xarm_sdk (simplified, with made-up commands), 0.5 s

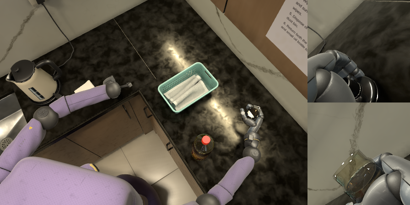R 644 -575 89, 76 65 -5, 65 -76 1, 18, tips 17 18 105, 26 51 105, 7 51 105. L 653 72 17, 1 0 -100, -71 -70 -1, 46, tips 17 -7 106, 26 -69 107, 7 -69 107. Camera 203 -340 1108, 35 17 -92, 24 -97 -8
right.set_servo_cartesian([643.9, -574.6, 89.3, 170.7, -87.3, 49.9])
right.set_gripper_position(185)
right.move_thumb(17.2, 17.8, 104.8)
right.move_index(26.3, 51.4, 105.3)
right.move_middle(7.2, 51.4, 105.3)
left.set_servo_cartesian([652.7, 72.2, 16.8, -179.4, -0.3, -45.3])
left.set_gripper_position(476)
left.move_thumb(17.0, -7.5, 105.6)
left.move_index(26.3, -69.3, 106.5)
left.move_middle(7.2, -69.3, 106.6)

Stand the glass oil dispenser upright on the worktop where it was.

right.set_servo_cartesian([664.0, -573.3, 55.3, 181.4, -86.8, 37.8])
right.set_gripper_position(31)
right.move_thumb(19.2, 38.6, 101.4)
right.move_index(26.3, 35.9, 98.7)
right.move_middle(7.2, 47.0, 104.8)
left.set_servo_cartesian([652.0, 72.8, 14.5, -179.3, -0.3, -45.3])
left.set_gripper_position(324)
left.move_thumb(18.9, -45.7, 95.7)
left.move_index(26.3, -43.4, 97.5)
left.move_middle(7.2, -54.4, 103.5)
